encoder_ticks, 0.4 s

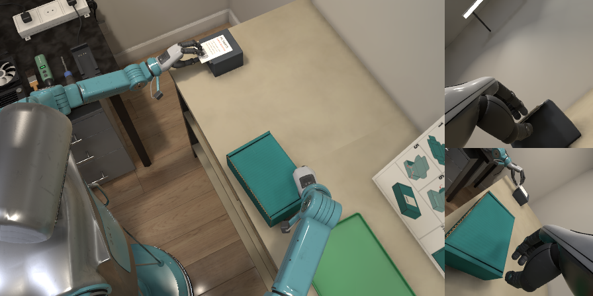R joints 79 31 -69 73 88 -56 -48, 627 -116 149, 25 0 -97, 23 97 6, 23, tips 15 28 124, 21 65 126, 4 65 125. L joints 10 44 -9 72 32 28 14, 584 480 78, 88 -1 -47, -47 0 -88, 16, tips 15 -28 124, 21 -57 126, 4 -60 125. Torso joints 280. Base. Camera 297 -423 1209, 16 44 -89, 89 -44 -6
2947,2400,1268,2882,3055,1409,1506,23,15,28,124,21,65,126,4,65,125,2165,2552,1941,2865,2409,2362,2212,16,15,-28,124,21,-57,126,4,-60,125,280,0,0,2048

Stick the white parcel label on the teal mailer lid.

2947,2400,1268,2881,3055,1409,1506,23,15,27,125,21,66,126,4,66,125,2165,2552,1941,2866,2409,2360,2212,3,15,-35,124,21,-53,125,4,-52,125,280,0,0,2048
